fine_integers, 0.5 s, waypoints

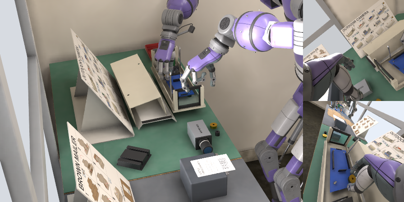R 506 -140 37, 0 -1 -100, 62 79 -1, 29, tips 15 25 124, 24 69 125, 7 69 126, -10 40 64. L 474 156 146, 0 0 -100, -100 1 0, 75, tips 15 -2 125, 24 -92 126, 6 -92 125, -10 -40 66. Base. Camera 908 1471 959, -17 -83 -53, -97 24 -6
50640,-14012,3674,-10278,-29678,163,2921,1533,2477,12442,2393,6905,12534,665,6891,12578,-977,4004,6444,47372,15608,14599,-22081,22289,17,7456,1475,-212,12470,2375,-9179,12561,647,-9158,12539,-975,-4018,6573,0,0,0

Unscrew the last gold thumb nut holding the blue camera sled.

50702,-13949,3714,-22361,-22105,103,2928,1518,2493,12441,2393,6858,12531,664,6826,12564,-979,4040,6567,47374,15612,14601,-22077,22284,15,7504,1475,-185,12467,2370,-9224,12557,644,-9175,12541,-973,-4019,6581,1,-23,0
